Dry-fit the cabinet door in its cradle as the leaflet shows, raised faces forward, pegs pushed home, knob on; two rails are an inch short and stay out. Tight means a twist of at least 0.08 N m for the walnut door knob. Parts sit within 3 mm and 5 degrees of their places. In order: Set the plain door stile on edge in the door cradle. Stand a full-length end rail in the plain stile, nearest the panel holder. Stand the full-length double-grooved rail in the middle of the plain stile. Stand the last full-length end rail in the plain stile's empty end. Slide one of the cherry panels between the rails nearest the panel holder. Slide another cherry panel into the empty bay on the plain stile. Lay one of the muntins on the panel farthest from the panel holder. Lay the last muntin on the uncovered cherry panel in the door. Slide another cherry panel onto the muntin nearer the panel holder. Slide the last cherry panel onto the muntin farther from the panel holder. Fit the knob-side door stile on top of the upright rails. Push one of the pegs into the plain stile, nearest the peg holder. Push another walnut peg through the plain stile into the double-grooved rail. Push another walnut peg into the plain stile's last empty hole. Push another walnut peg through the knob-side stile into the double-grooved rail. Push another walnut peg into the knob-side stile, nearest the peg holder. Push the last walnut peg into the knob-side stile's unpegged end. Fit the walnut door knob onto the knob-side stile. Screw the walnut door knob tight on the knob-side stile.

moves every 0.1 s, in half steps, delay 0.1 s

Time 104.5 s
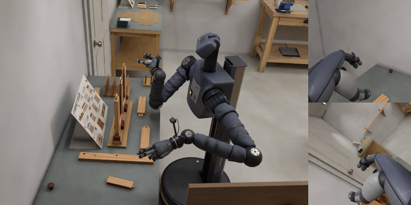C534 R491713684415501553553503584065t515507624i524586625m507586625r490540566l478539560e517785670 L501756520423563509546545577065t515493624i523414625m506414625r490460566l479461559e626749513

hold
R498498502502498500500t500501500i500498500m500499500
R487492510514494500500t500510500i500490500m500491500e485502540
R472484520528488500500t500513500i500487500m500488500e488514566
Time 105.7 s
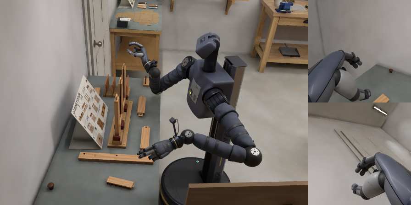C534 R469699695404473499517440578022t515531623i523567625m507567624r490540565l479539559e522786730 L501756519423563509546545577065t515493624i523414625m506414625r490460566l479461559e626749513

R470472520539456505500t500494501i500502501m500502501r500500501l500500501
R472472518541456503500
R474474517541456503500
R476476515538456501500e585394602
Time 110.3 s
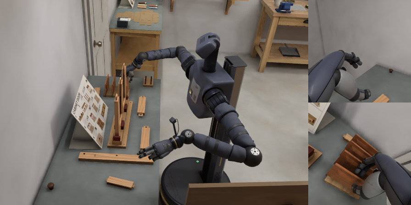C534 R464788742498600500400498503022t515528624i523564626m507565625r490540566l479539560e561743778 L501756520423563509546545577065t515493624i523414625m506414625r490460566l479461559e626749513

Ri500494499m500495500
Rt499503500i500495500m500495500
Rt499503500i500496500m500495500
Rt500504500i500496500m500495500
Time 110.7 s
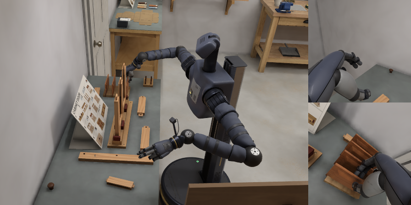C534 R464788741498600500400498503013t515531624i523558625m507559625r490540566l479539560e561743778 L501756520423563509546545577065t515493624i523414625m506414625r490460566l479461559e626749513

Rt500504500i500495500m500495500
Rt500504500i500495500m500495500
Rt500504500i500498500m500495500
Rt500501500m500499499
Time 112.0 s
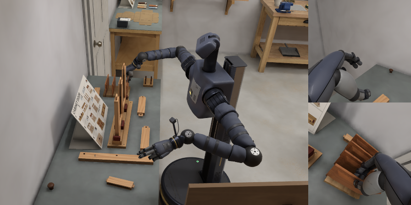C534 R464788741498600500400498503001t515537623i523553625m506553625r490540560l479540554e561743778 L501756519423563509546545577065t515493624i523414625m506414625r490460566l479461559e626749513

R506442501501500504500r500501497l500501498
R522424501500496512500
R543424503500492518500
R555420503503490522500r500501499l500501498e559554489
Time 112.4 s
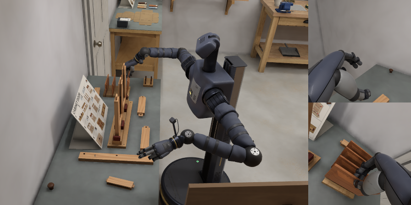C534 R468773742490599500401490500001t515537623i523553625m506553625r490541557l478541552e567750777 L501756519423563509546545577065t515493624i523414625m506414625r490460566l479461559e626749513

R559416501503490524500e555548485
R551420491503490520500
R540428483502492514500r499502499
R528444480503494506500
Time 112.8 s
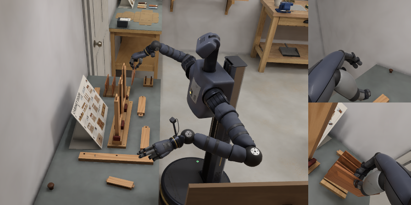C534 R479756741475597501404475493001t515537623i523553625m506553625r490542556l478542551e575758774 L501755520423563509546545577065t515493624i523414625m506414625r490460566l479461559e626749513

R518458482502494502500
R515456478502494502500
R516444470502494502500
R515430456502492500500
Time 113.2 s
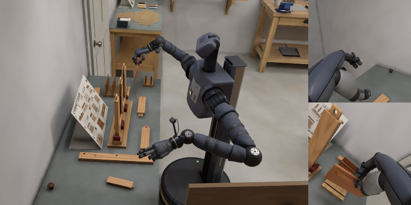C534 R483745736473596501404473488001t515537623i523553625m506553625r490543556l478542551e570755775 L501755520423563509546545577065t515493624i523414625m506414625r490460566l479461559e626749513

R511420446502492498500
R506416439504492498500
R500414436501494496500
R494414436499494496500t501518493
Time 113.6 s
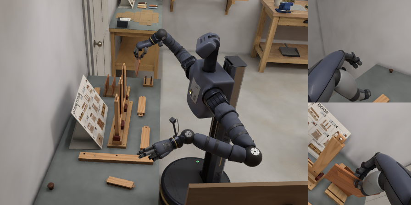C534 R485727723475597502405475482001t515537623i523553625m506553625r490543556l478542551e556737778 L501756520423563509546545577065t515493624i523414625m506414625r490460566l479461559e626749513

R488416437500494498500
R482418436
R478422434498498498500
R474434437498500496500e449414466
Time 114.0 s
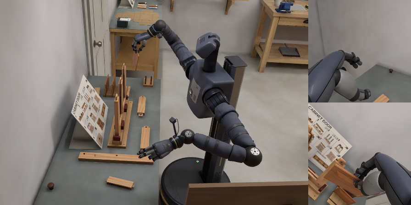C534 R481709708476597501405477480001t515537623i523553625m506553625r490543556l478542551e543714774 L501756520423563509546545577065t515493624i523414625m506414625r490460566l479461559e626749513

R473448443498502496500
R474464453498504496500
R479474464498506498500
R477480461498506496500
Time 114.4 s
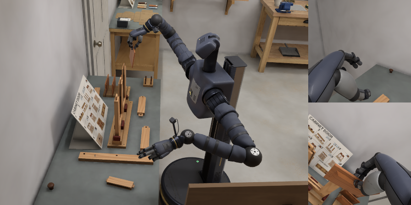C534 R476700697479598500404480483001t515537623i523553625m506553625r490543556l478542551e535700766 L500756519423563509546545577065t515493624i523414625m506414625r490460566l479461559e626749513

R467480448497510492500
R457484429498514486500
R449492416497518480500e443434416
R452500419497520480500e445446414
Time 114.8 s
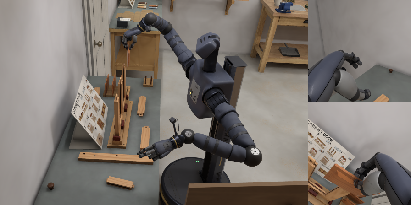C534 R468697683490600500401490493001t515537623i523553625m506553625r490543556l478542551e526686752 L501755520423563509546545577065t515493624i523414625m506414625r490460566l479461559e626749513

R459508435500518482500e456460425
R475518459498512488500e472482453
R487524479499506494500
R495516495
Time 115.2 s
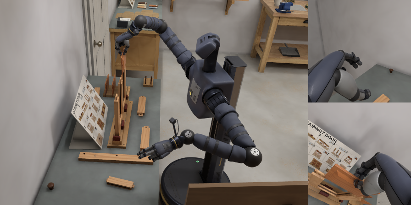C534 R462701672501600500400501503001t515537623i523553625m506553625r490543556l478542551e519681740 L501756519423563509546545577065t515493624i523414625m506414625r490460566l479461559e626749513

hold
hold
hold
hold
R498504500501498508500
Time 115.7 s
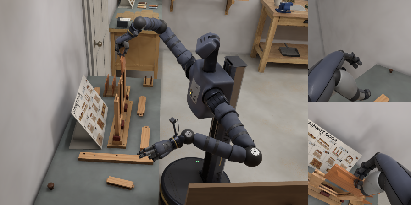C534 R461701672500600500400500503001t515537623i523553625m506553625r490543556l478542551e519681740 L501756519423563509546545577065t515493624i523414625m506414625r490460566l479461559e626749513

R498510500502498514500t500518493
R500518502
R500524502
R500524500
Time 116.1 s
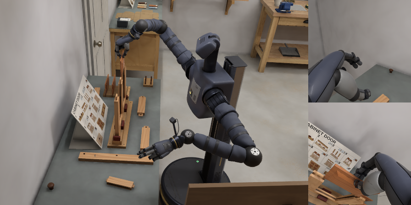C534 R461705672494600501400494502001t514537623i523553625m506553625r490543556l478542551e519683743 L501755520423563509546545577065t515493624i523414625m506414625r490460566l479461559e626749513

R500518500
R500508500
hold
hold
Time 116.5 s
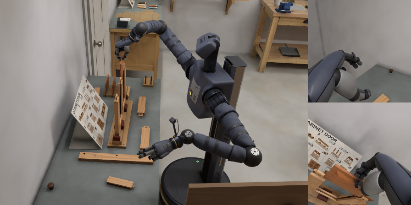C534 R461708672494600501400494502001t514537623i523553625m506553625r490543556l478542551e519684743 L501756519423563509546545577065t515493624i523414625m506414625r490460566l479461559e626749513

hold
R500502502
R500504502502502502500
R500504502
R500504500500500500500
R500508500
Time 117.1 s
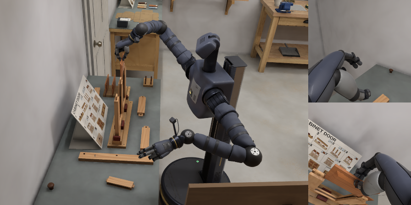C534 R461709672493600502400493503001t514537623i523553625m506553625r490543556l478542551e519684743 L501756519423563509546545577065t515493624i523414625m506414625r490460566l479461559e626749513

R500510500
R500508500
R500508500
R500510500
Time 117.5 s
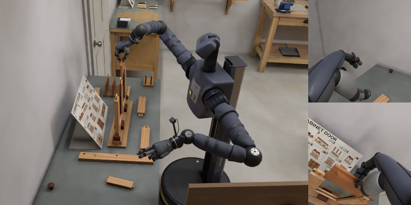C534 R461711672494600501400494503001t514537623i523553625m506553625r490543556l478542551e519684744 L501756520423563509546545577065t515493624i523414625m506414625r490460566l479461559e626749513

R502508500
hold
R500500500
hold
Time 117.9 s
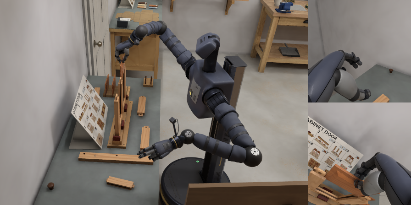C534 R461712672494600501400494503001t514537623i523553625m506553625r490543556l478542551e519685744 L501756519423563509546545577065t515493624i523414625m506414625r490460566l479461559e626749513

hold
R502522500e495514507
R504546499500500502500e491522511
R502562500
R500566502
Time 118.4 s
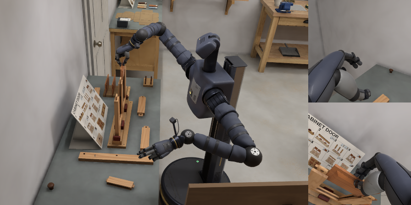C534 R461721672493600501400493503001t514537623i523553625m506553625r490543556l478542551e517688746 L501756520423563509546545577065t515493624i523414625m506414625r490460566l479461559e626749513

R500566500
R500568500
R500568500e489528507
R500568500e493520505
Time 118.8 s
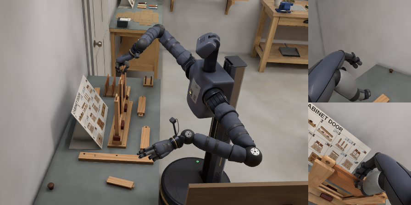C534 R461736672493600502400493503001t514537623i523553625m506553625r490543556l478542551e516694748 L501756519423563509546545577065t515493624i523414625m506414625r490460566l479461559e626749513

R500568500e498506500
R502566500e500498498
R502564500e498496496
R500562500
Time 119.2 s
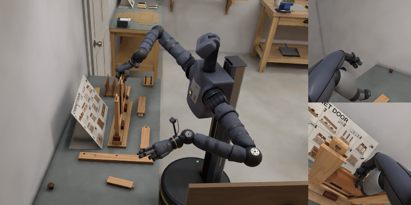C534 R461751672493600501400493503001t514537623i523553625m506553625r490543556l478542551e515694748 L501755519423563509546545577065t515493624i523414625m506414625r490460566l479461559e626749513

R500556500
R500548500e491506493
R502538502e495498493
R502528500e497494492
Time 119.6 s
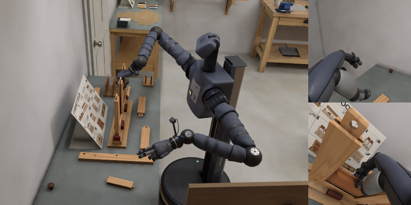C534 R461762672493600501400493503001t514537623i523553625m506553625r490543556l478542551e513695746 L500756520423563509546545577065t515493624i523414625m506414625r490460566l479461559e626749513

R500520500e495500495
R500516500
R500514500
R500510500
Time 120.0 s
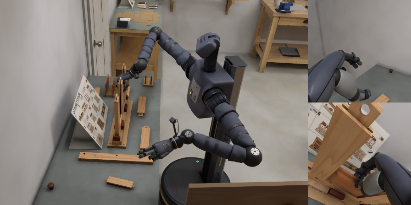C534 R461766672493600501400493503001t514537623i523553625m506553625r490543556l478542551e512696745 L501756520423563509546545577065t515493624i523414625m506414625r490460566l479461559e626749513

R500504500
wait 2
R500502500t500513496i499492497m500493496
Rt500504499i500497499m500497499
Rt500499500i500501500m500501500
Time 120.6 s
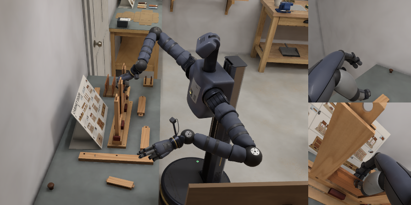C534 R461767672493600501400493503002t514536624i523553625m506553625r490543556l478542551e512696745 L501756520423563509546545577065t515493624i523414625m506414625r490460566l479461559e626749513

Rt500498500i500502500m500502500
R500502500t500497500i500504500m500504500
Rt500497500i500504500m500504500
Rt501488500i500514500m500514500r500498504l500499504
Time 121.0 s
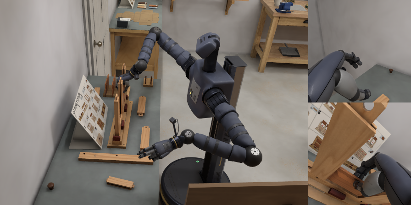C534 R461767672493600501400493503009t514533624i523556625m506557625r490543556l478542551e512696745 L501756519423563509546545577065t515493624i523414625m506414625r490460566l479461559e626749513

Rt501491500r500499504l500499503
Rr500498507l501498506
Rr500499504l500500503
Rr500500503l500501503
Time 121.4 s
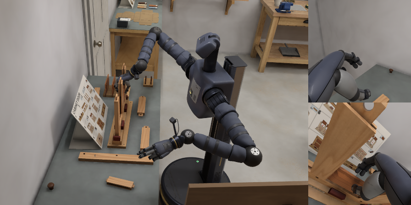C534 R461767672493600501400493503030t515524624i523569625m506569625r490541562l478540556e512696745 L501756519423563509546545577065t515493624i523414625m506414625r490460566l479461559e626749513

Rr500500502l500500502
R500496500r500500502
R500470500r500500502
R500442500r500500502l501500501
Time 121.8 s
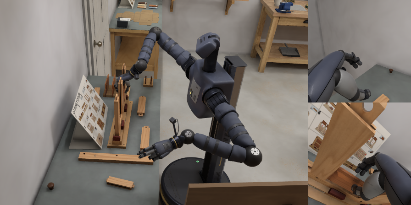C534 R461764672493600501400493502030t515524624i523569625m506569625r490541565l478540558e513695746 L500756519423563509546545577065t515493624i523414625m506414625r490460566l479461559e626749513

R502416502l501500501
R500400502r500499501e527470507
R500392500l500499501e525470503
R502394502500500500500e526468501
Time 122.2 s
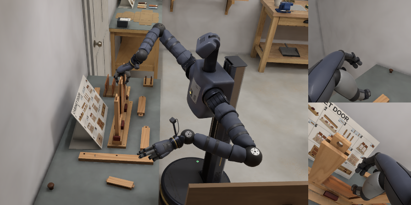C534 R461744672493600501400493503030t515524624i523569625m506569625r490540566l479540559e518688747 L501755519423563509546545577065t515493624i523414625m506414625r490460566l479461559e626749513

R512402515494500503500e535482518
R524414531489498507500e546504543
R539426554483496510500e557534571
R549438570477494513500
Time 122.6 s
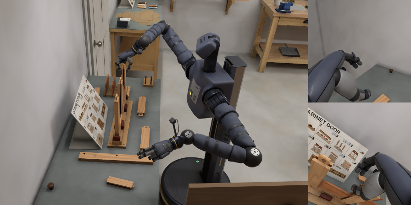C534 R466724678488599493401488502030t515524624i523569625m506569625r490540566l478539560e528689756 L501756519423563509546545577065t515493624i523414625m506414625r490460566l479461559e626749513

R548456579475494511500
R542470577479496509500
R528488565487498506500
R515504553494500501500
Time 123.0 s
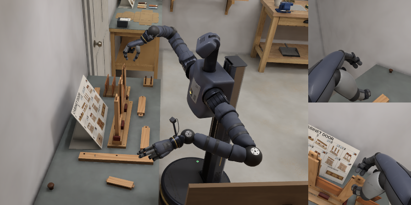C534 R475717694481595477402481501030t515524624i523569625m506569625r490540566l478539560e542708772 L501755520423563509546545577065t515493624i523414625m506414625r490460566l479461559e626749513

R508516549498500496500
R505524554499502496500
R498540565505504493500
R493556573511504489500
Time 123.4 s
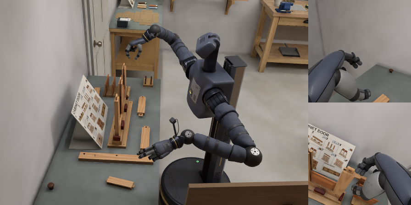C534 R476722707484596478401484502030t515524624i523569625m506569625r490540566l478539560e546721776 L501756519423563509546545577065t515493624i523414625m506414625r490460566l479461559e626749513

R490564578514506486500
R490564582519506488500
R492562584521506489500
R492560582521506489500
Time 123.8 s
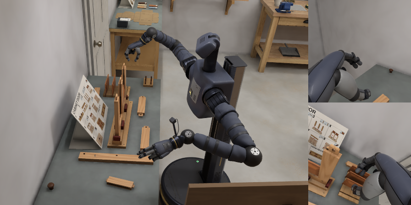C534 R474736725492599490400492505030t515524624i523569625m506569625r490540566l478539560e551733777 L501756519423563509546545577065t515493624i523414625m506414625r490460566l479461559e626749513

R489558570515506492500
R484554552511502495500e523524503
R482544536508500497500e516514502
R483538524506500499500
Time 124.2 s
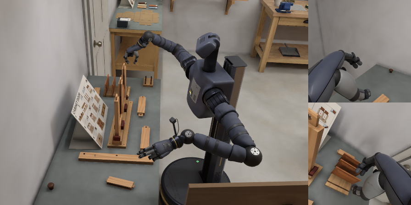C534 R471748738497600499400497506030t515524624i523569625m506569625r490540566l478539560e555739777 L501755520423563509546545577065t515493624i523414625m506414625r490460566l479461559e626749513

R476546521
R466562520502500500500
R455576512502498498500
R446586505500496498500
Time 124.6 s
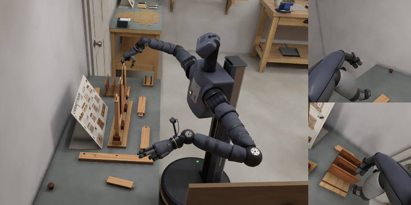C534 R464762742498600501400498506030t515524624i523569625m506569625r490540566l478539560e555740777 L501755520423563509546545577065t515493624i523414625m506414625r490460566l479461559e626749513

R446584501498496500500
R451574498
R464556499498498500500
R476538499
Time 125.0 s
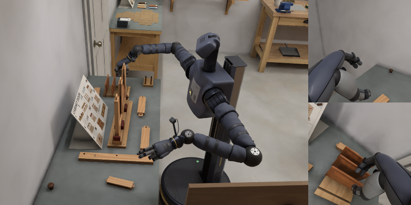C534 R453778742499600500400499503030t515524624i523569625m506569625r490540566l478539560e550733777 L501756520423563509546545577065t515493624i523414625m506414625r490460566l479461559e626749513

R488518500
R496504499500500502500
hold
hold
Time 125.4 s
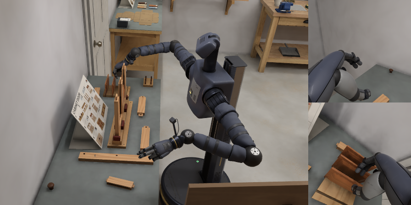C534 R452780742498600500400498503030t515524624i523569625m506569625r490540566l478539560e549732777 L501756520423563509546545577065t515493624i523414625m506414625r490460566l479461559e626749513

R500500500
hold
R500510500
R500528500
R500536500
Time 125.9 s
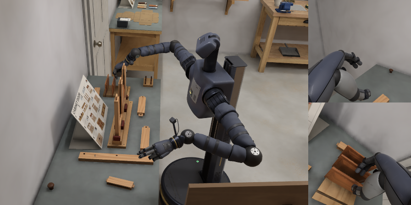C534 R452783742498600500400498503030t515524624i523569625m506569625r490540566l478539560e549732777 L501756519423563509546545577065t515493624i523414625m506414625r490460566l479461559e626749513

R500532500
R500520500
R500508500
hold
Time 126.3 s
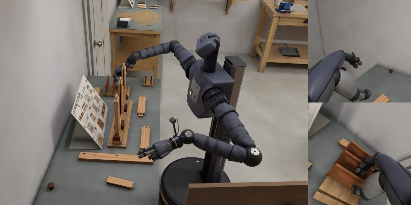C534 R451788742498600500400498503030t515524624i523569625m506569625r490540566l478539560e549731777 L501756520423563509546545577065t515493624i523414625m506414625r490460566l479461559e626749513

hold
Rt500503501i501496500m500496500
Rt500504501i501495500m500495500
Ri500495500m500495500
Rt500505500i500494500m500495500
